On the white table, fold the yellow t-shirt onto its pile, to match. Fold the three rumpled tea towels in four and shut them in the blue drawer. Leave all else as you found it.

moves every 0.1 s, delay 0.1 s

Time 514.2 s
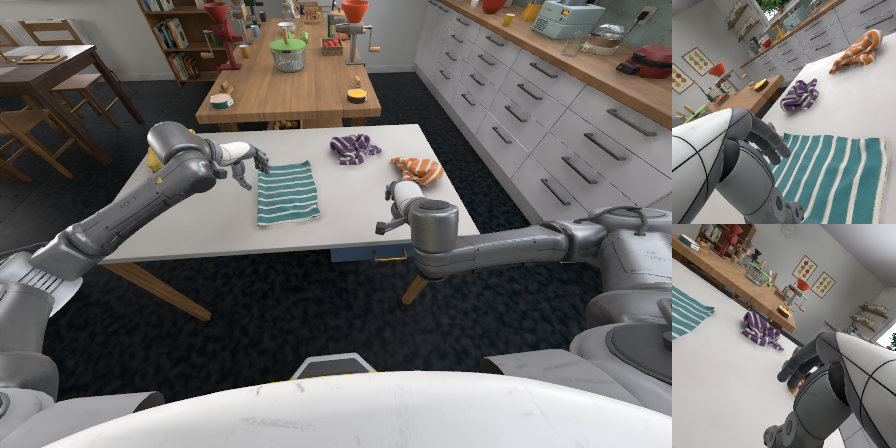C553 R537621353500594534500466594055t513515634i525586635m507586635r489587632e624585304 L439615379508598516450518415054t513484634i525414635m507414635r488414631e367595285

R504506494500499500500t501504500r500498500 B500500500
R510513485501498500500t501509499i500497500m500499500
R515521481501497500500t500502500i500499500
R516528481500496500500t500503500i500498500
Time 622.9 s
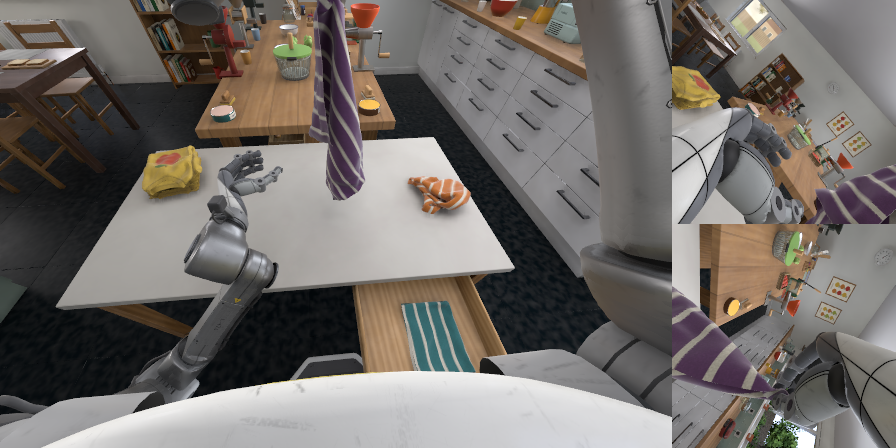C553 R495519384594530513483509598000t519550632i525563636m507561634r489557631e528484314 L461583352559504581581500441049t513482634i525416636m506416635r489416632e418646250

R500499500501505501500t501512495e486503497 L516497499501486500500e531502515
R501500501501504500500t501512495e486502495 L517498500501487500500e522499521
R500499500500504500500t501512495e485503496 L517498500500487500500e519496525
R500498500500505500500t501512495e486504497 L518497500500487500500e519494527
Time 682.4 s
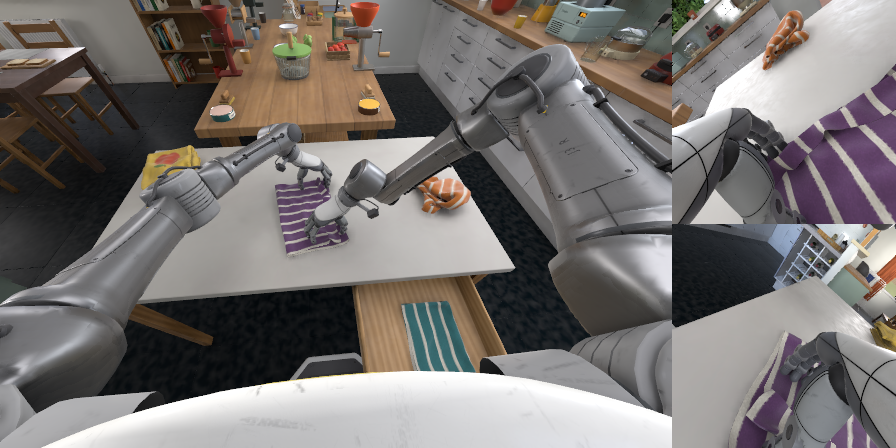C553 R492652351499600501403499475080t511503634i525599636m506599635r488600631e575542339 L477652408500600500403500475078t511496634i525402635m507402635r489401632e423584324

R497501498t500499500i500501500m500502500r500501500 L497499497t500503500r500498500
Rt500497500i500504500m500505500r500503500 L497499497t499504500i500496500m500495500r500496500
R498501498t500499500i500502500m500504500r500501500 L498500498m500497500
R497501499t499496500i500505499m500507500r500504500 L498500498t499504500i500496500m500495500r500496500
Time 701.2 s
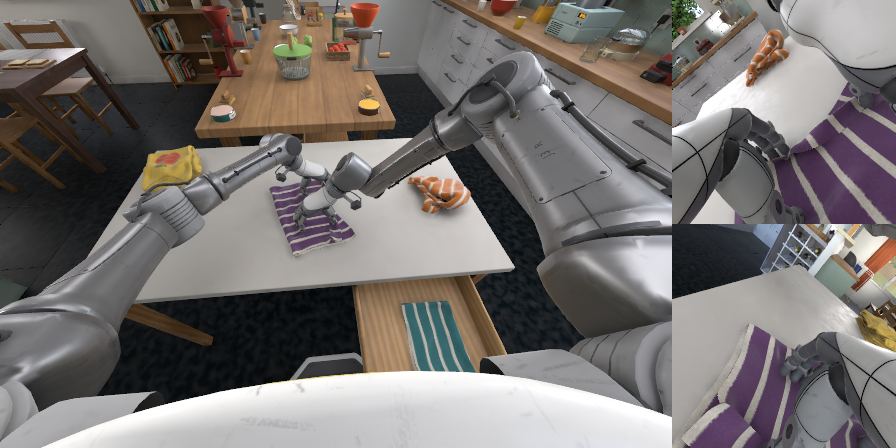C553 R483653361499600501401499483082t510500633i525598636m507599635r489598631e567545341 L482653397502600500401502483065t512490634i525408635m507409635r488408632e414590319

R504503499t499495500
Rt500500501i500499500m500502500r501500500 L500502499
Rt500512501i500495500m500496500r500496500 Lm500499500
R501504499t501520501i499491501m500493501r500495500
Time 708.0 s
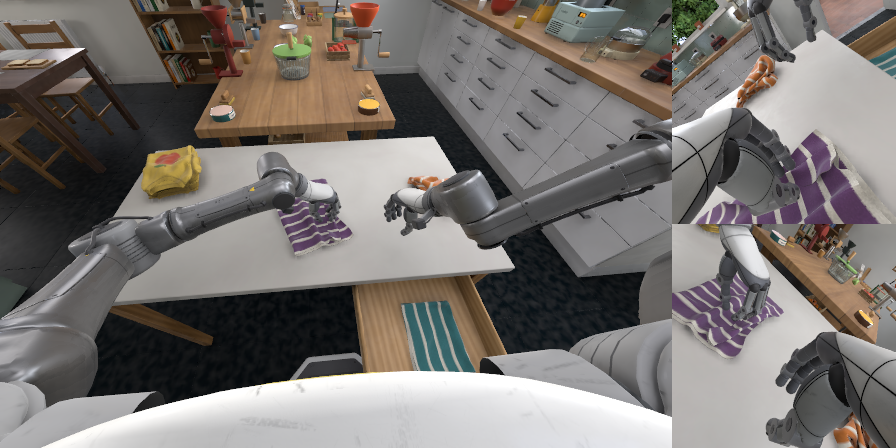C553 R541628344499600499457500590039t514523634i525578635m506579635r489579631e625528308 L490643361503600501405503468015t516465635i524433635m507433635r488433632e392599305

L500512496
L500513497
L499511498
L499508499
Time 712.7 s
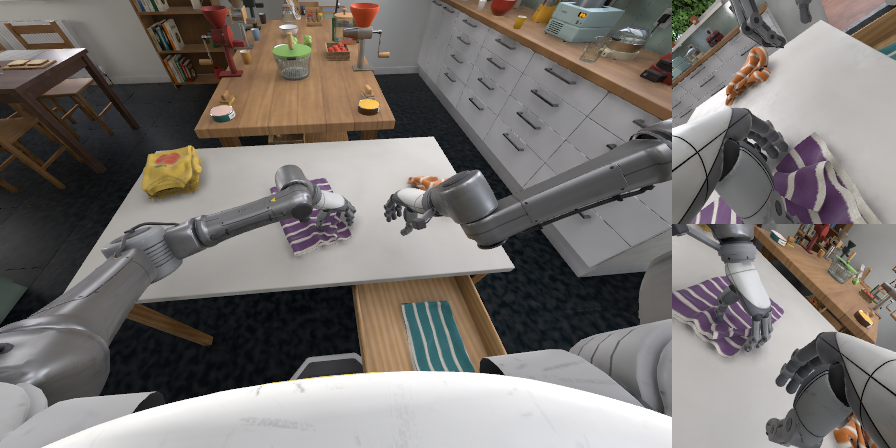C553 R541628344499600499457500590039t514523634i525578635m506579635r489579631e625528308 L498653362502600501405502468081t510500633i525402635m506402635r488402631e400604306

Lt501494501
Lt501494501
Lt501493501
Lt501492501
L499499499500500499500t501492501
L499498499t501491500
L500496499
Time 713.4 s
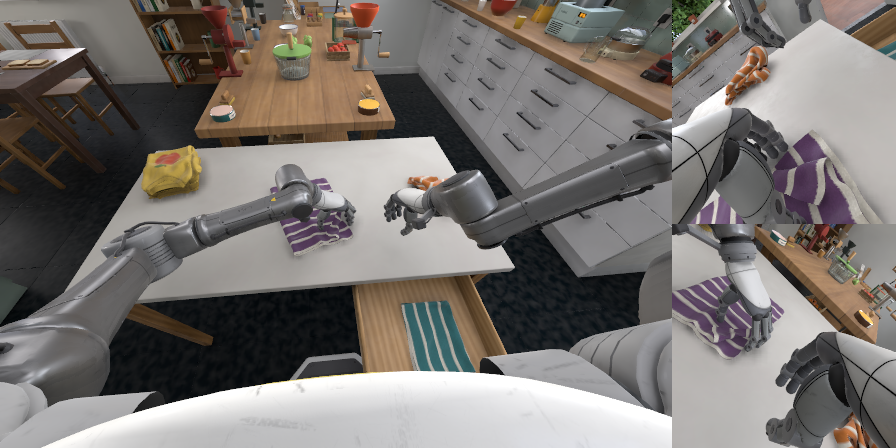C553 R541628344499600499457500590039t514523634i525578635m506579635r489579631e625528308 L497652362502600500405502468075t511494634i525402635m506402635r489402631e400604306

L499493499
L499491499t500501500
L499491499500500499500t499504500
L499492499t501496500i500504500m500504500r500504500
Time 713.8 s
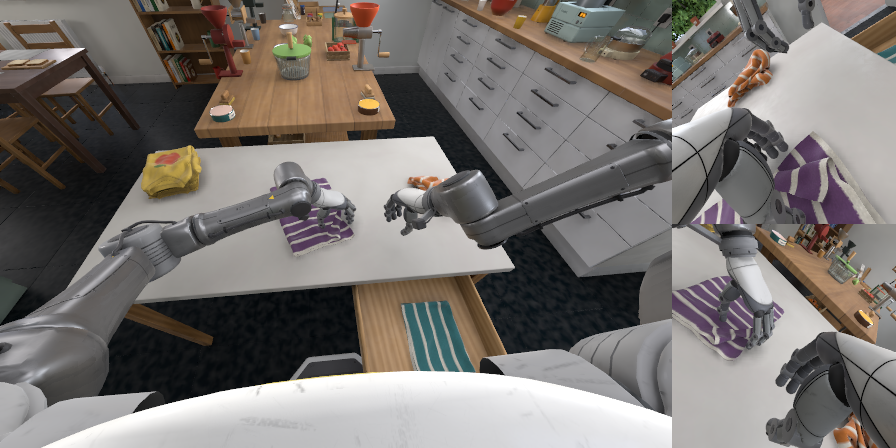C553 R541628344499600499457500590039t514523634i525578635m506579635r489579631e625528308 L497650362503600500405503468073t512492634i525402635m506402635r489402631e400603306

L499493499t501492500i500507500m500507500r500508500
L499493498500502500500t502488500i500510500m500510500r500510500
L498493498501504500500t502489500i500511500m500511500r500511500
L496494497501505499500t502490500i500511500m500511500r500511500
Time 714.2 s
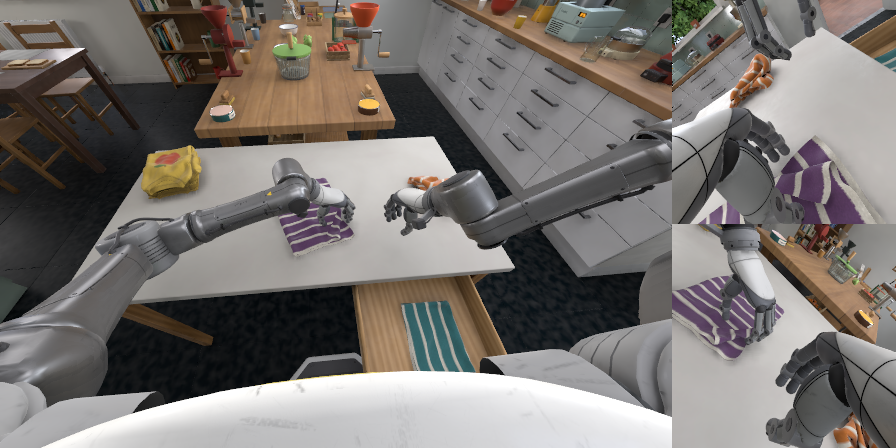C553 R541628344499600499457500590039t514523634i525578635m506579635r489579631e625528308 L497647362503600501404503471052t513482634i525413635m506413635r489412631e399601307

L493495496500505499500t501492500i500511500m500511500r500511500
L492495495500505500500t501492500i500511500m500511500r500511500
L492495495500505500500t501492500i500511500m500511500r500511500
L493497495500505499500t501492500i500510500m500510500r500510500
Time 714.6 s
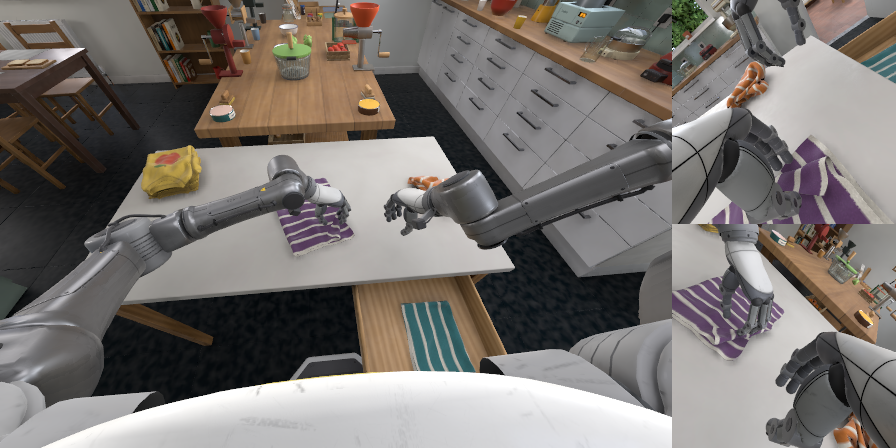C553 R541628344499600499457500590039t514523634i525578635m506579635r489579631e625528308 L495645360503600501402504478028t515471634i525427635m506427635r489426631e396599307

L493498496500505499500t500498499i500502499m500501499r500505500
L493499495500505500500t500502500i500501500m500501500r500501500
L493499495500505500500t500500501i500502500m500502500r500501500
L493499495500505500500t500498501
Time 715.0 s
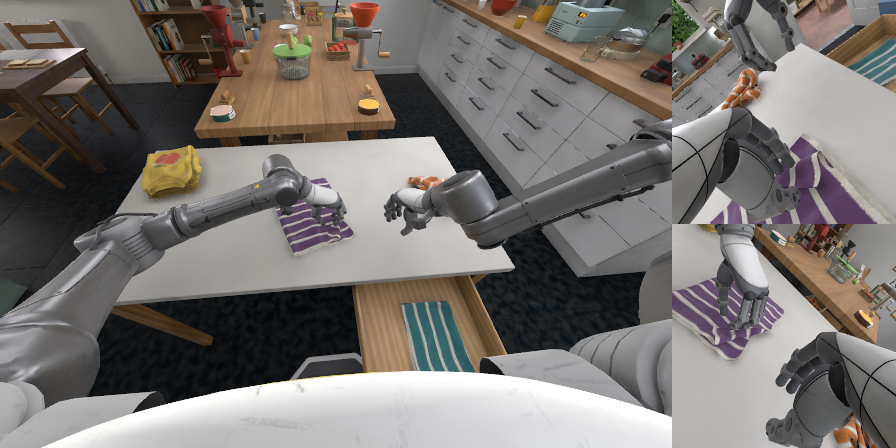C553 R541628344499600499457500590039t514523634i525578635m506579635r489579631e625528308 L492645359504600501401504485023t515470634i525430635m506430635r489431631e394598306

L493499496500504500500t501496500
L493500496500504500500t501493498i500504499m500502499
L494500495500504500500t500498500i500500501m500501500
L495500495499503500500t500495499i500502500m500501500
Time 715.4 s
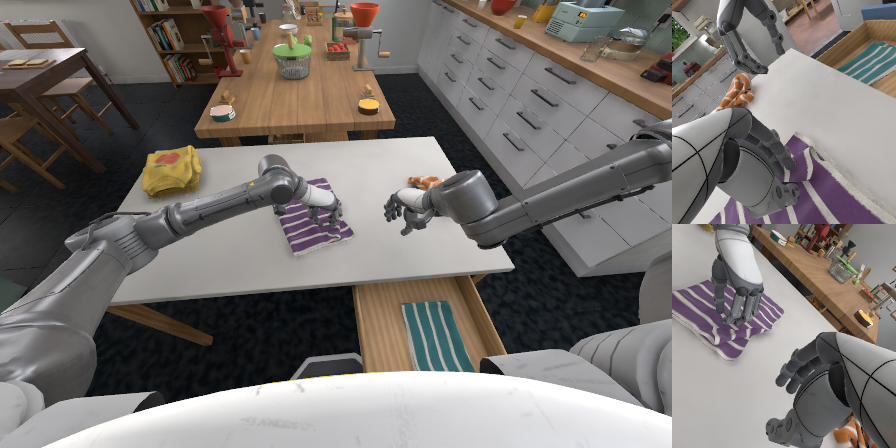C553 R541628344499600499457500590039t514523634i525578635m506579635r489579631e625528308 L489645357504600501400504492013t516464633i525435635m506434635r489432631e391596306

L495499497499502500500t501490497i499505498m500502499
L497499498t500502501i500499500m500499501
Lm500499501
hold
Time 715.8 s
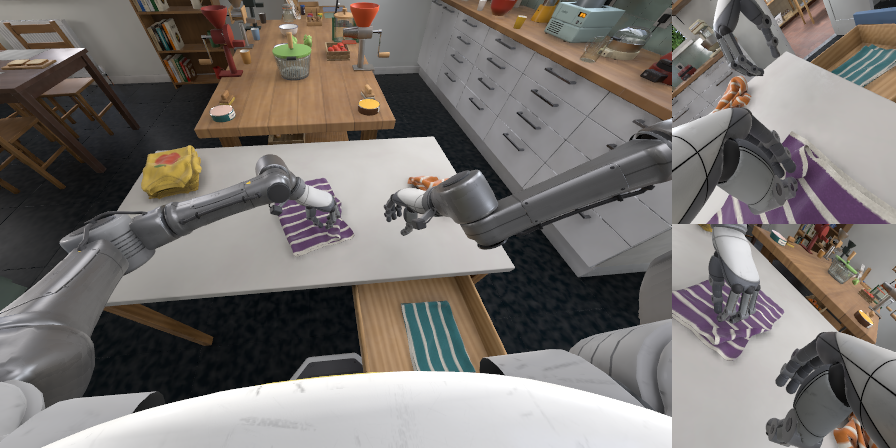C553 R541628344499600499457500590039t514523634i525578635m506579635r489579631e625528308 L488645357504600500400504494012t516463634i525435635m506434635r489432631e391596306

L499499499
hold
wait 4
L502500499501502501500
L505501500501505501500
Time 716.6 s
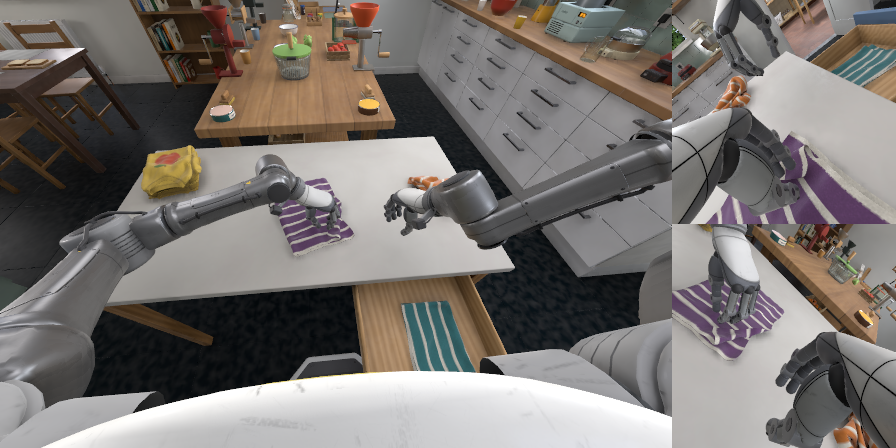C553 R541628344499600499457500590039t514523634i525578635m506579635r489579631e625528308 L488645357504600500400504494016t516465635i525434636m506433636r489432631e390595306

L507503501500507501500
L507504501500507500500
L505505500500506500500
L501506499500504501500
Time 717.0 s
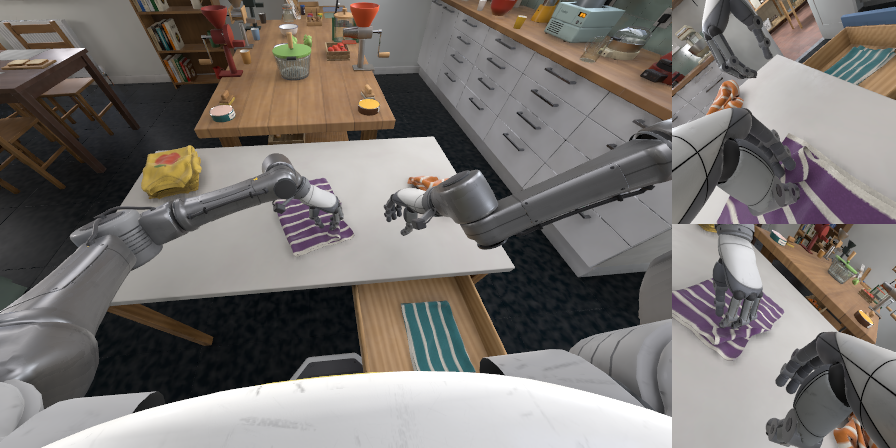C553 R541628344499600499457500590039t514523634i525578635m506579635r489579631e625528308 L491647357503600500400503502016t516466635i525434636m506433636r489432631e394595308

L500507499500502501500
L500507499
L499505499
L499504499
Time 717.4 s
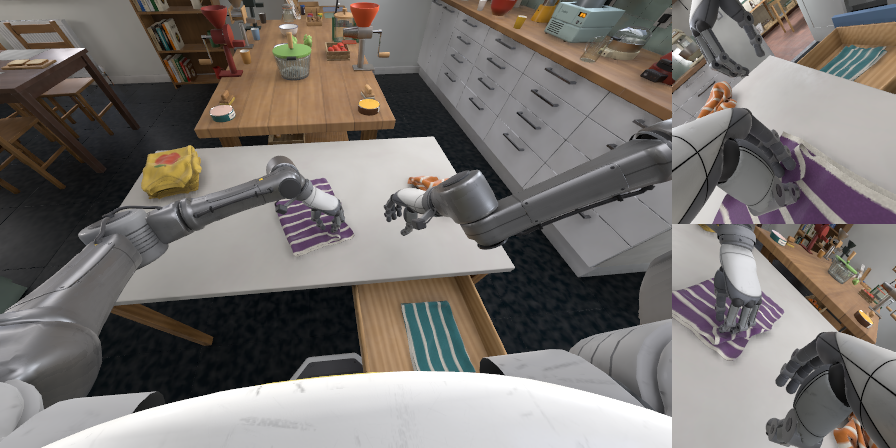C553 R541628344499600499457500590039t514523634i525578635m506579635r489579631e625528308 L491650357502600500400502506016t516466635i525433636m506433636r489432631e396596309

hold
hold
hold
hold
L499501499
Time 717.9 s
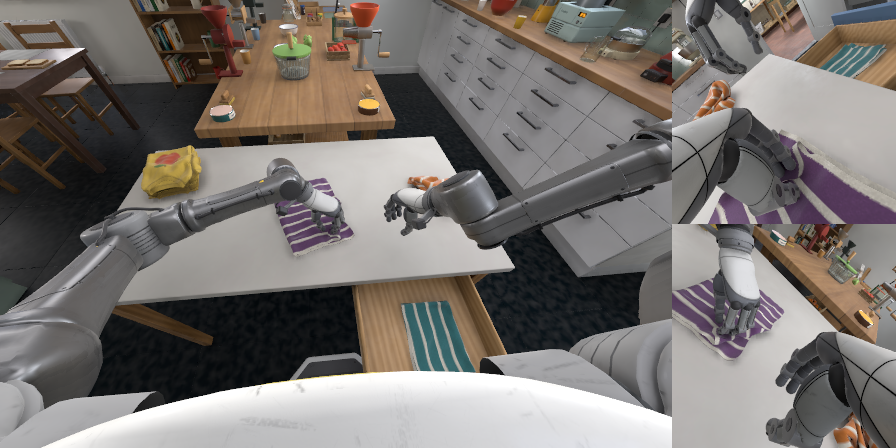C553 R541628344499600499457500590039t514523634i525578635m506579635r489579631e625528308 L491651357502600500400502506016t516466635i525433636m506433636r489432631e396596309

L499502499
L500502499
L500502499
L499502499
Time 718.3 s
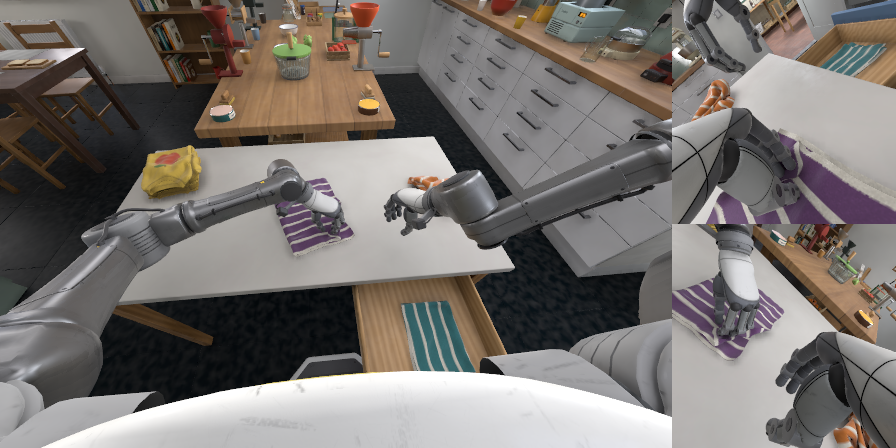C553 R541628344499600499457500590039t514523634i525578635m506579635r489579631e625528308 L491652357502600500400502506015t516466635i525434636m506434635r489432631e397597309

L499503499
hold
L499502499t500500499
hold
Lm500499500
Li500499500
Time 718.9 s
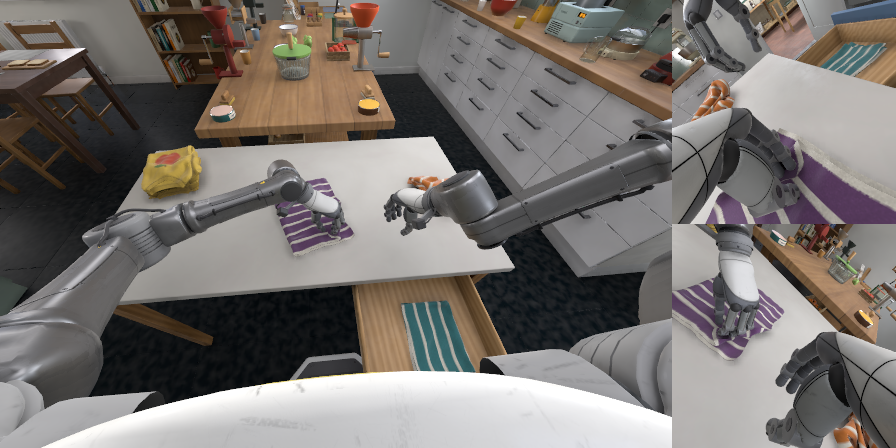C553 R541628344499600499457500590039t514523634i525578635m506579635r489579631e625528308 L491652358502600500400502506016t516466634i525434635m506434635r489432631e397597309

hold
L499502499t500503500i500495500m501495500r500497500
L501502499m501494500
L502502499t499505500i500493500m500493500r500496500
L502502499t499505501i500492501m500493501r500497500
L502502498t499507501i500490501m500493501r500496500
